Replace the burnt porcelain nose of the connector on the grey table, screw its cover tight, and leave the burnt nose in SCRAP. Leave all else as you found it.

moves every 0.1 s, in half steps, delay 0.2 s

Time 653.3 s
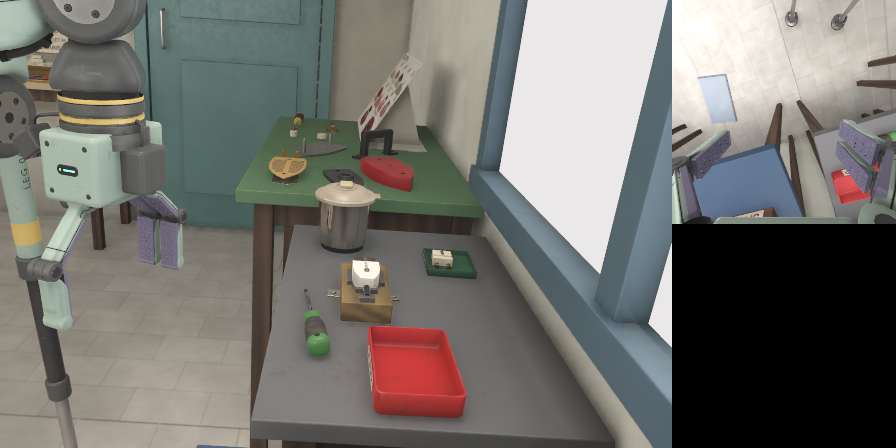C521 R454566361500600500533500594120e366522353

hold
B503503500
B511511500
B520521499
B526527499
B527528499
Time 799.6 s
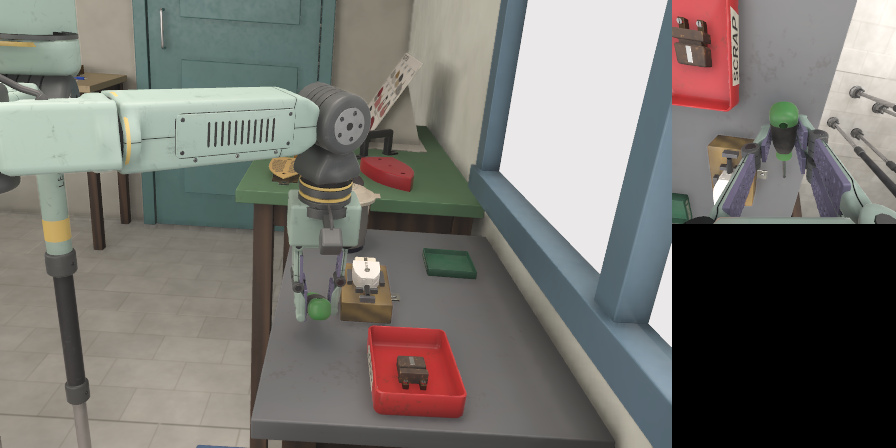C521 R499598415499600507401500486029e423535362

R499516497
hold
hold
R500504500498500499525
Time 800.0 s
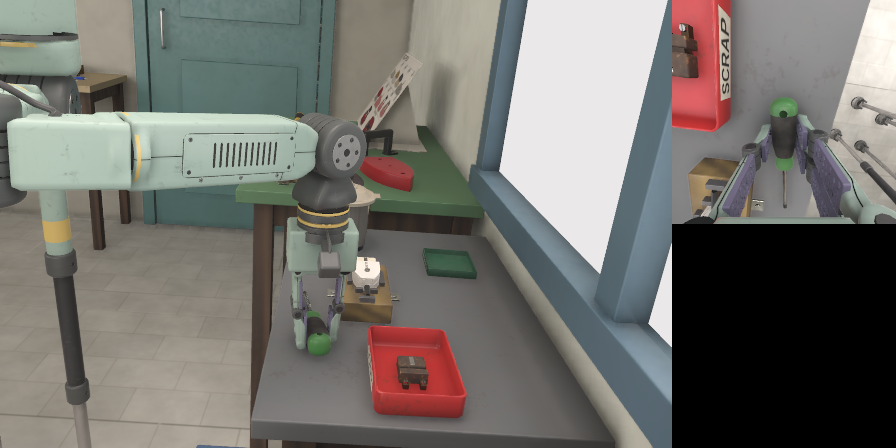C521 R499603414500600501401500486028e424536362

hold
hold
hold
hold
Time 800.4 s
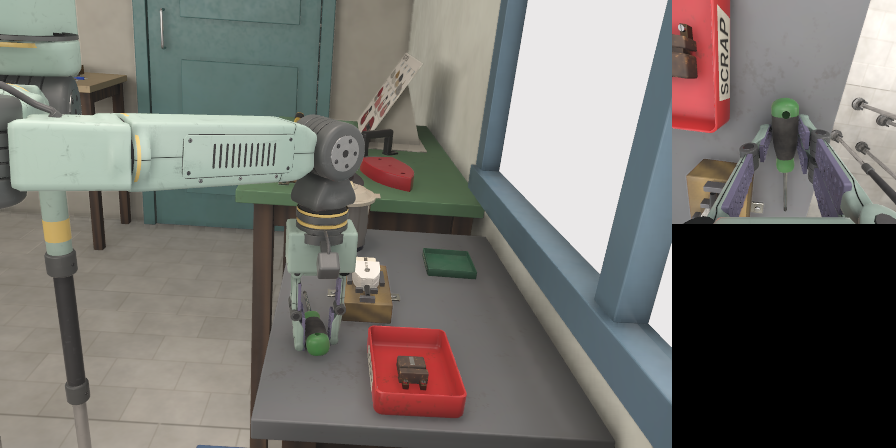C521 R499604414501600500401501486039e424536362

hold
R500494500
R500482500
R497468501
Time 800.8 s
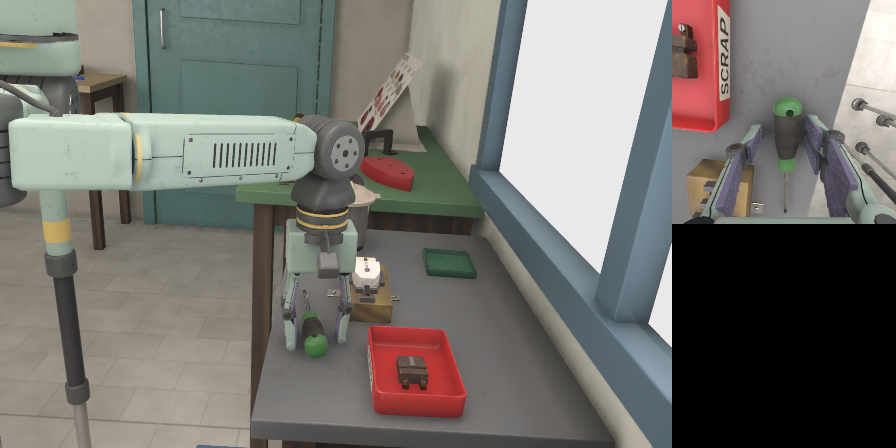C521 R499603414501600500401501486053e424535362

R497454501
R487440503
R471428510
R455426514
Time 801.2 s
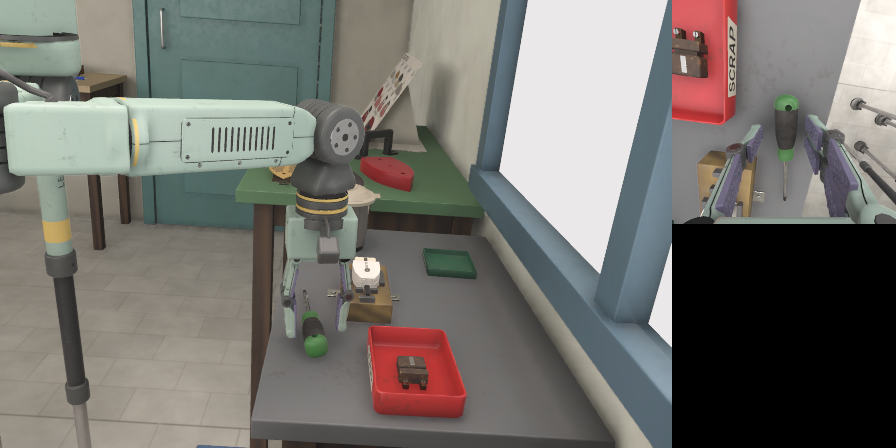C521 R498596414501600500401501486053e423531362

R449436517
R458458513
R473482509
R486496506501500503500
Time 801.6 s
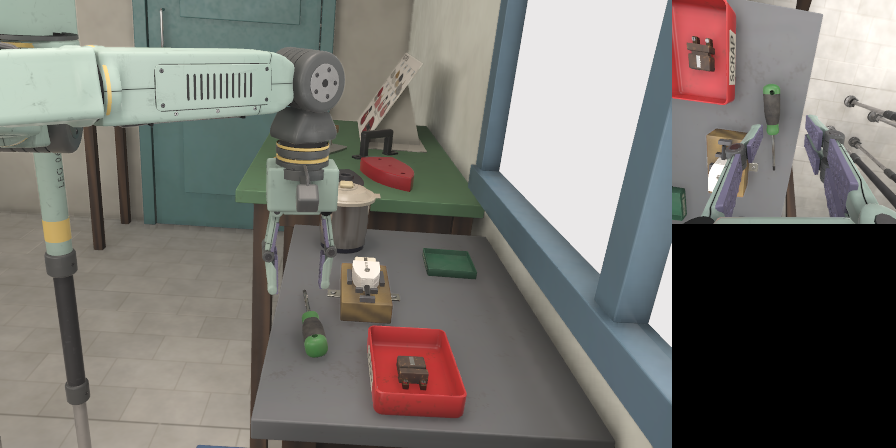C521 R490582417501600500401501486053e416524362

hold
hold
hold
hold
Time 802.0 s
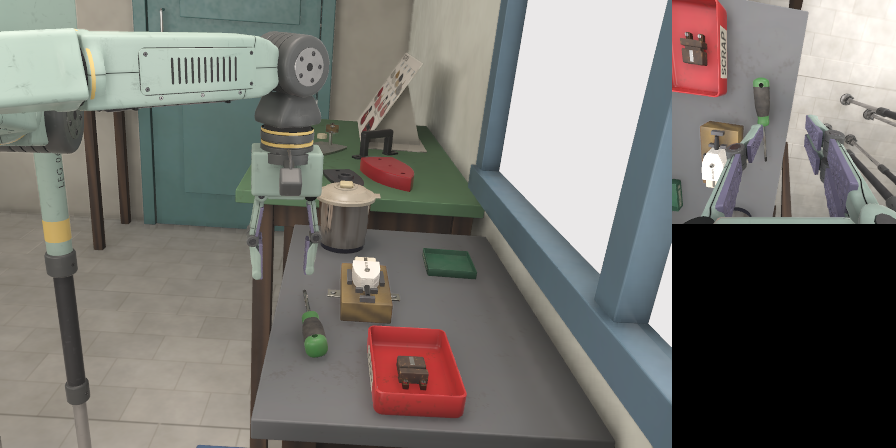C521 R487581418500600500401500486053e416523362

hold
hold
hold
hold
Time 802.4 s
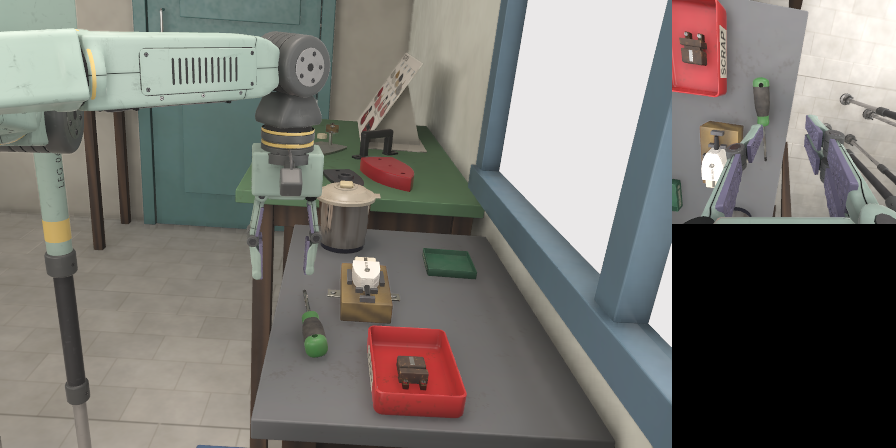C521 R487581418500600500401500486053e416523362

hold
hold
hold
hold
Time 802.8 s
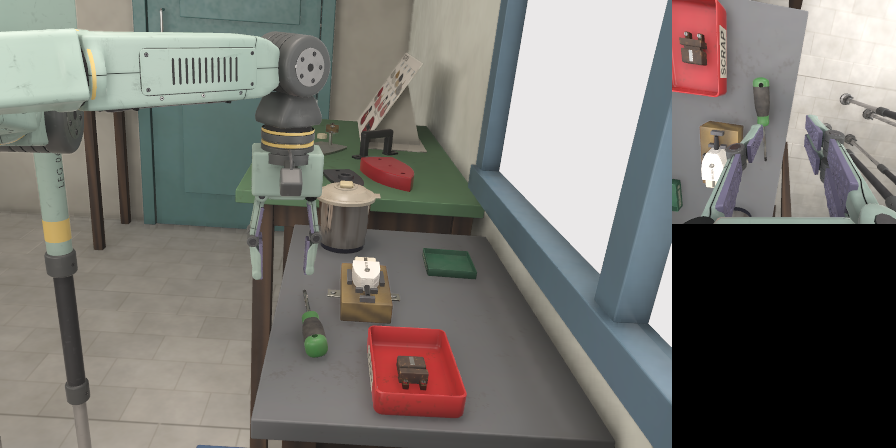C521 R487581418500600500401500486053e416523362

done
